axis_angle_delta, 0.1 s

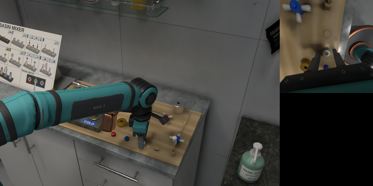R 434 -281 30, 0 0 -100, -100 -3 0, 41. Base. Camera -285 -425 779, 80 17 -58, 20 -98 -1

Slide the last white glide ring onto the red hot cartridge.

position: 0.0 0.0 0.0; gripper: 0.1
base: 0.0 0.0 0.0
